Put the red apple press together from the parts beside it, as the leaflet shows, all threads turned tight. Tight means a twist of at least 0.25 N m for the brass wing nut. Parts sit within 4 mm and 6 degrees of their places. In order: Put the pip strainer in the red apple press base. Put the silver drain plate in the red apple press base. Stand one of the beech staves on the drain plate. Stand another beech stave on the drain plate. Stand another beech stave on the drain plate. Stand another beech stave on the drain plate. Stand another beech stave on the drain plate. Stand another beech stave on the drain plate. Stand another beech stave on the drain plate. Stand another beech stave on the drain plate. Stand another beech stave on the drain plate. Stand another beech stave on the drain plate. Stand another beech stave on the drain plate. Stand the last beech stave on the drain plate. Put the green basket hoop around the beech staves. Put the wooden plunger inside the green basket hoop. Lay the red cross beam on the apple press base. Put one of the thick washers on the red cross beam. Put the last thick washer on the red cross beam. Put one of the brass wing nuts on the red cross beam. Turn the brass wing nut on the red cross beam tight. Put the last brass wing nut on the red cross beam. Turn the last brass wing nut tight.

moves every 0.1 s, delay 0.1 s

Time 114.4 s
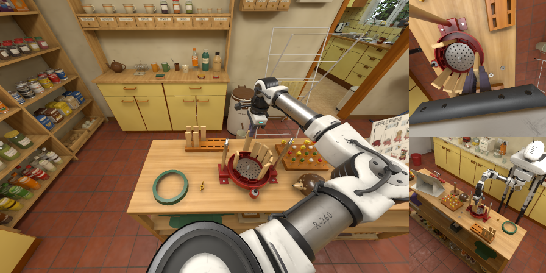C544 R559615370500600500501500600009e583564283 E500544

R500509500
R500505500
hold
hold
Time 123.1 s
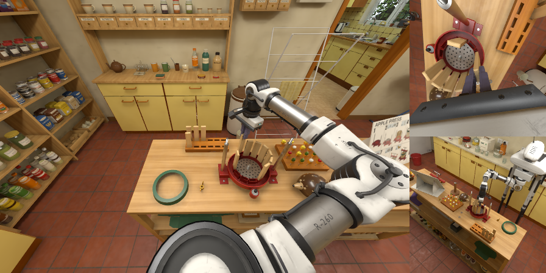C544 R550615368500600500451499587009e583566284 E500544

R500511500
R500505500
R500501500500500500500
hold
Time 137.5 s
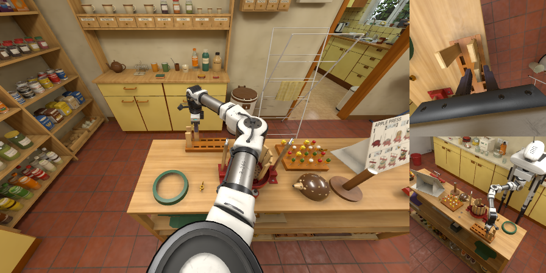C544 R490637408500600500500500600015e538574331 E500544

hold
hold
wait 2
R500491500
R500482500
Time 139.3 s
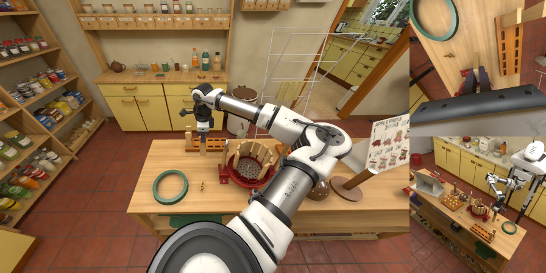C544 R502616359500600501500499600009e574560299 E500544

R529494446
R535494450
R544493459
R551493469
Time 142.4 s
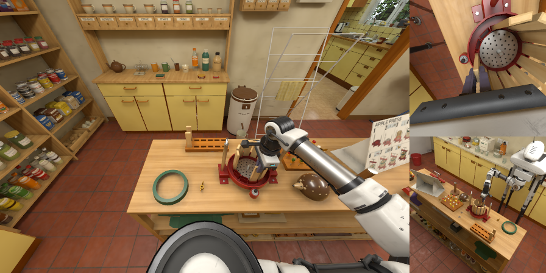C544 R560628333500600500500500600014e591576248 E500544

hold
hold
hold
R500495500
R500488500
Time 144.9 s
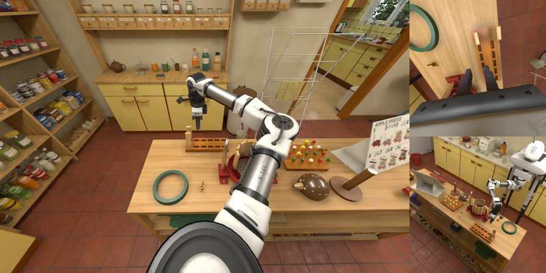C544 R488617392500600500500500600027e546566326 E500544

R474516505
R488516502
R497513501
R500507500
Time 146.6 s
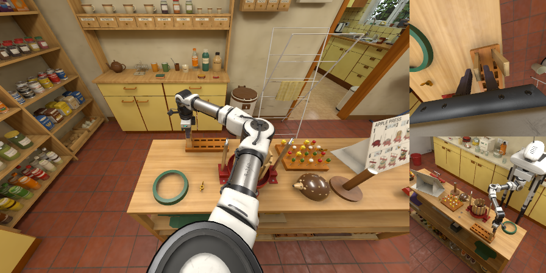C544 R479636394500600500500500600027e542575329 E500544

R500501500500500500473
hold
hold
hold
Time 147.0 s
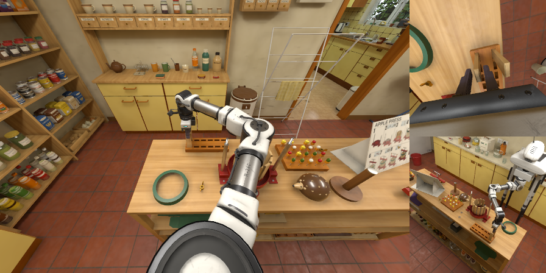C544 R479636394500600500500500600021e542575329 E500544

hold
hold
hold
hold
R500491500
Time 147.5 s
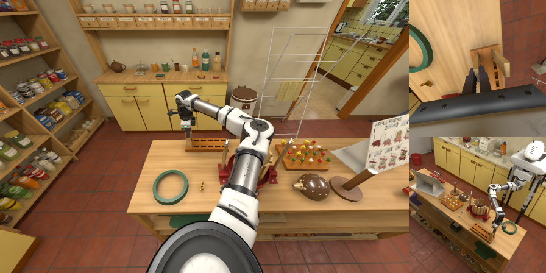C544 R479636394500600500500500600009e542575329 E500544

R500481500
R500474500
R502471497500501500500
R511473481500504500500
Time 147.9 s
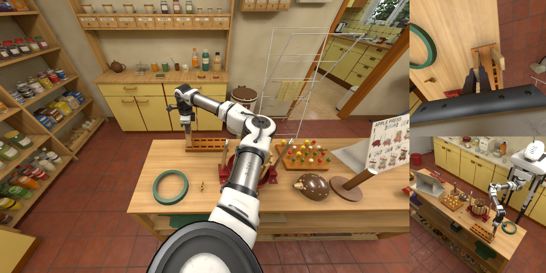C544 R479626394500600500501500600009e542570329 E500544

R521479463500506500500e535490478
R528484452499508500500e543495471
R530488448499509500500e543495467
R531491447499509500500e542492462
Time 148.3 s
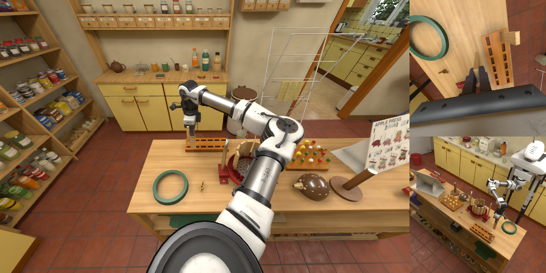C544 R490619375500600501512499599009e559566317 E500544

R532492445499510500500e541494458
R534492445499510500500e539495454
R537493446499510500500
R541493450499510500500
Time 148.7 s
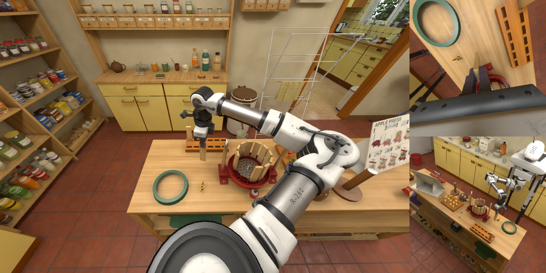C544 R504615352500600501526499596009e576564297 E500544

R545492455499510500500
R551492464499510500500
R556493473499510500500
R559495486499509500500
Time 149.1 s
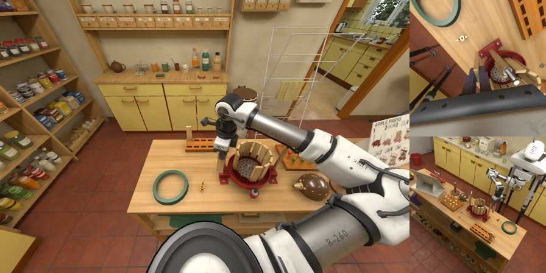C544 R526612336500600501540500592009e587564270 E500544

R560497497499508500500
R552504502500507500500
R541512503500505499500
R524516502500503499500
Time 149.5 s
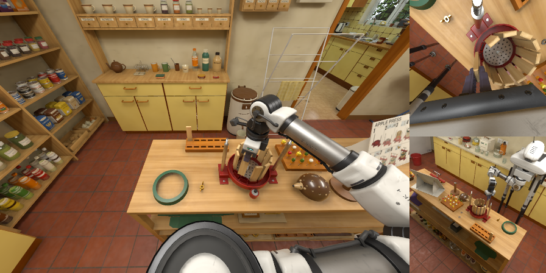C544 R548613335500600500550500587009e590568256 E500544

R509516501
R502511500
R500506500
hold
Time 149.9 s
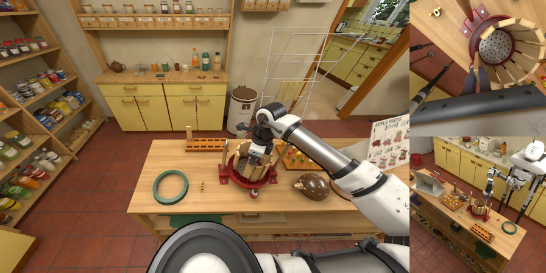C544 R551618335500600500550500586009e591570255 E500544

hold
hold
R499505500
R498511499
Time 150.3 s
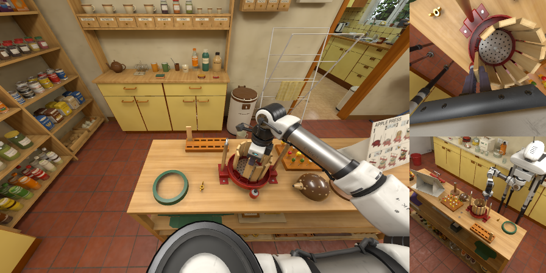C544 R551619335500600500550500586009e591571255 E500544

R498516499
R499519500
R500517500
R500511500
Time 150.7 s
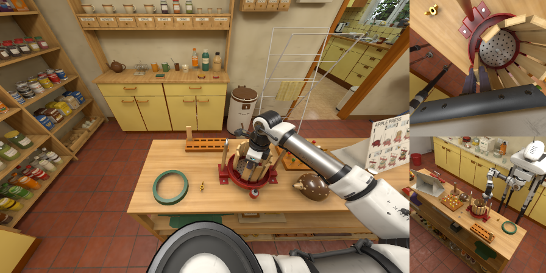C544 R550627335500600500550500586009e591574255 E500544

R500506500
R500503500
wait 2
R500501500500500500515
hold
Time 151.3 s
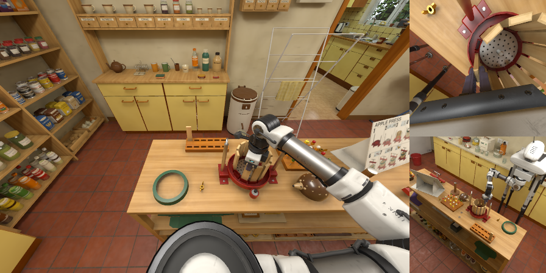C544 R550628335500600500550500586009e591575255 E500544

hold
hold
hold
hold
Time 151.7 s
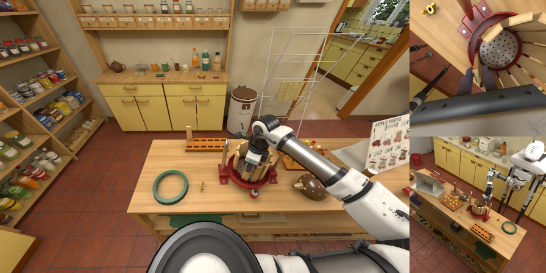C544 R550629335500600500550500586024e591575255 E500544

R500495500
R500488500e500497500
R500481500e500495500
R500476500
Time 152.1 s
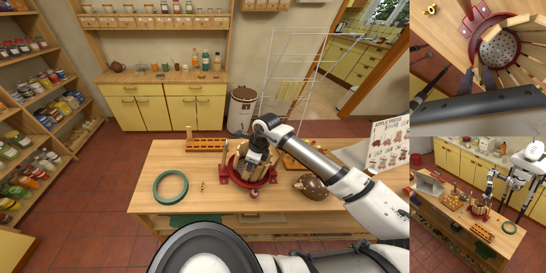C544 R550625335500600500550500586024e591574255 E500544

R496477512500498500500
R490482532500495500500
R485489548500494500503
R482494554500493500500
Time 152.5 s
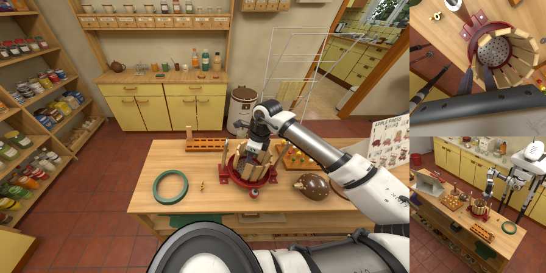C544 R547616344500600500546500589024e589569268 E500544

R481497556500492500500
R479499557501492500500
R476501556501492500503
R471502554501491500500
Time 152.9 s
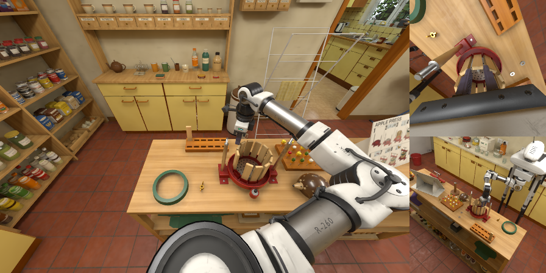C544 R539615368500600500536501593027e579567292 E500544

R465501550501491500500
R459501545501491500500
R454501540501491499500
R449501535501491499500
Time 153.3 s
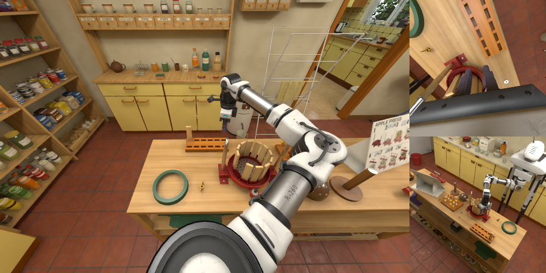C544 R522615389500600499523501597027e563567313 E500544

R446502529501491500500
R445502524501492500500
R446503520500493500500
R448504518500493500500
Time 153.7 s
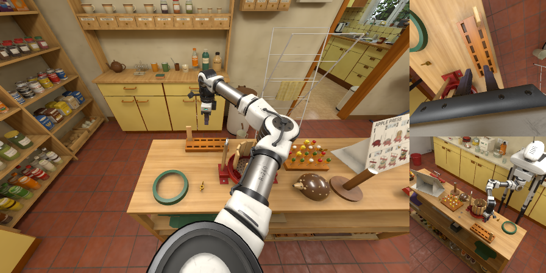C544 R499615401500600500511500599027e545567327 E500544

R454509516501493500500
R462514514501494500500
R474516509
R488516504
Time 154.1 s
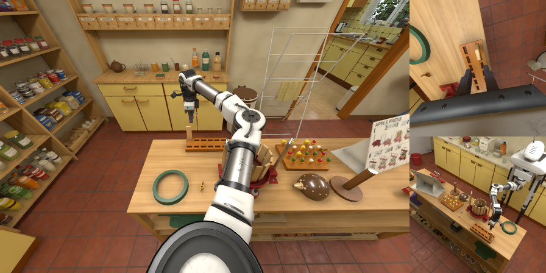C544 R480620408500600500501500600027e530569334 E500544

R498513501
R500508500
R500503500
R500501500500499500500
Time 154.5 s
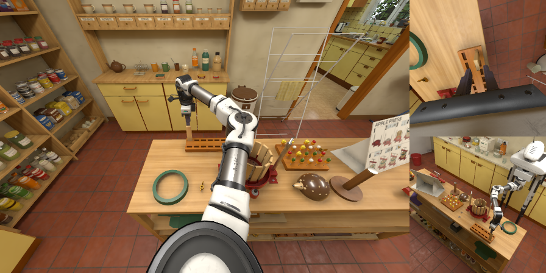C544 R479625408500600500501500600027e530571334 E500544

hold
hold
R500505499
R499512499
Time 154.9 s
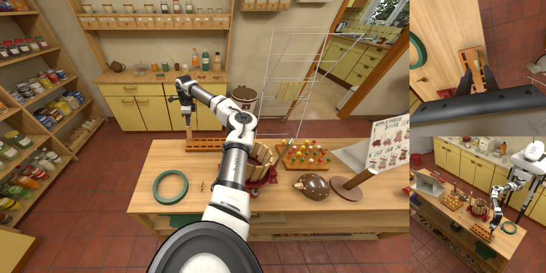C544 R479625408500600500500500600027e530572334 E500544

R499519499
R500522499
R501519499500499500500
R500512500
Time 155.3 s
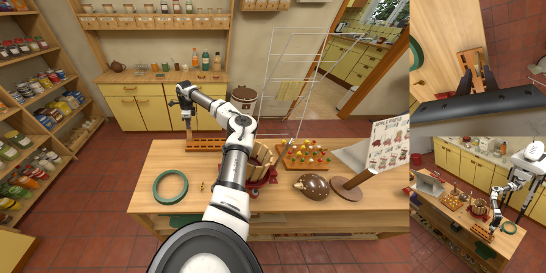C544 R479633408500600500500500600027e531576334 E500544

R500506501
R500503500
hold
hold
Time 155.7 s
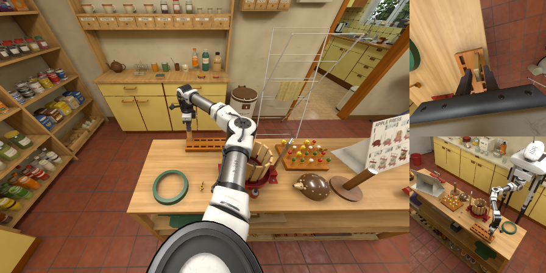C544 R479636408500600500499500600027e531577334 E500544

R500500500500500501473
hold
hold
hold
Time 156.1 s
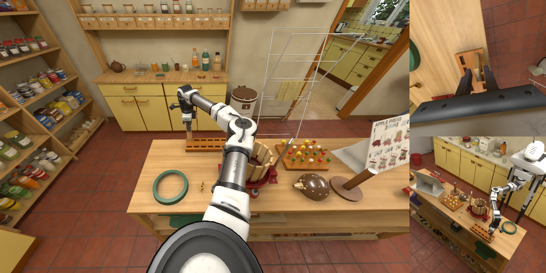C544 R479636408500600500499500600027e531577334 E500544

hold
hold
hold
hold
R500492500
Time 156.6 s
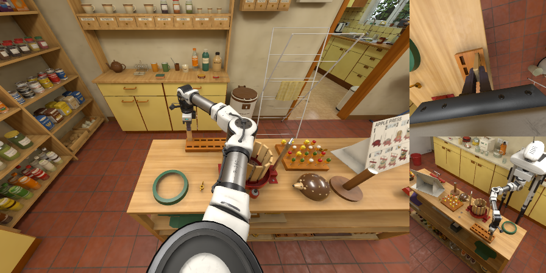C544 R479636408500600500499500600009e531577334 E500544

R500482500
R500474500
R501471497500501499500
R505474480500506499500
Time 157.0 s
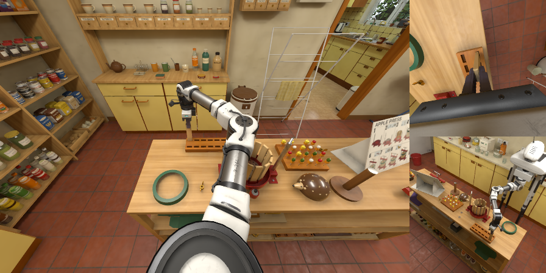C544 R479628408500600500500500600009e531572334 E500544

R510479461500512500500e537492484
R513484448499515501500
R513488443499516500500
R513491440499517500500
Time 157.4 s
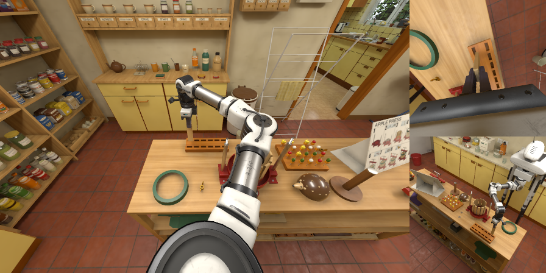C544 R483619391500600501517499599009e548568325 E500544

R515492438499517500500
R517493437499518500500
R519493438499519500500
R523493440498520500500
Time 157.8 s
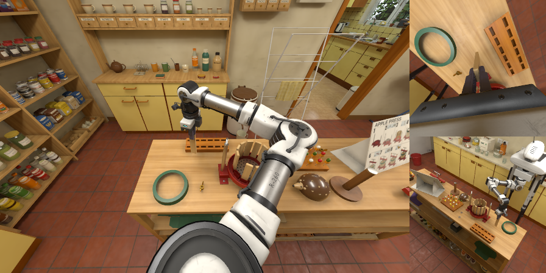C544 R489616364500600501542499591009e565565311 E500544

R530493444499520500500
R540493452499520500500
R548492462499520501500e534502443
R555493479499518500500e529506445
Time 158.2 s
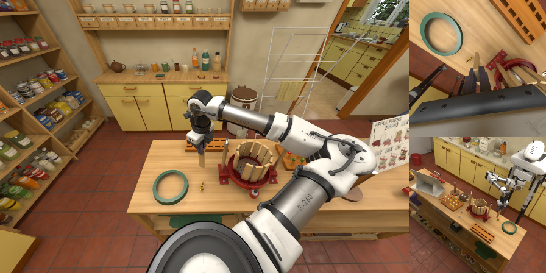C544 R504612342500600501567499574009e581563288 E500544

R560495494499516500500
R560497504499513500500
R557500509500511500500
R549506509500510499500
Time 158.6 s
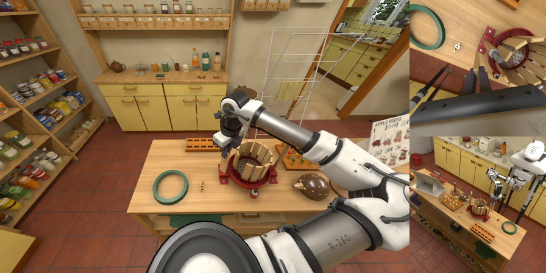C544 R529610340499600500582501558009e588566270 E500544

R539512507500508499500
R523515505
R509515502
R501511501
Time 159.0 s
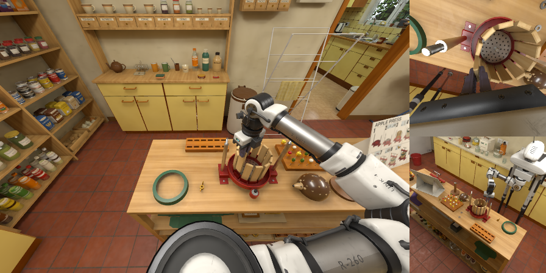C544 R543616342500600500587500550009e589569265 E500544

R499506500
hold
hold
hold
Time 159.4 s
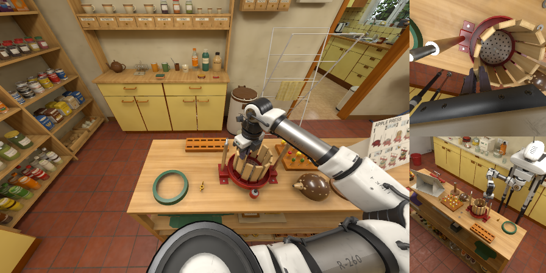C544 R543618342500600500586500550009e589570265 E500544

R499505499
R498511498
R498517498
R500519499500501500500
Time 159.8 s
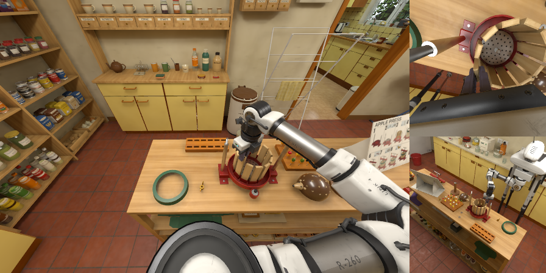C544 R543622342501600500587499550009e590572265 E500544

R500517499
R500512500
R500506500
R500503500
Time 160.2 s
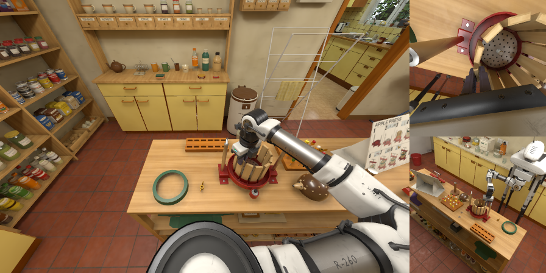C544 R543628341501600500587500549009e590575264 E500544

hold
hold
R500500499500500501515
hold
hold
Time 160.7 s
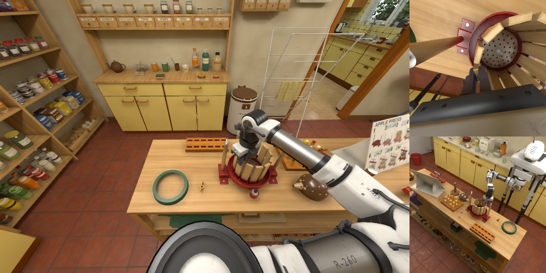C544 R543628341500600500587500549009e590575264 E500544

hold
hold
hold
R500499500
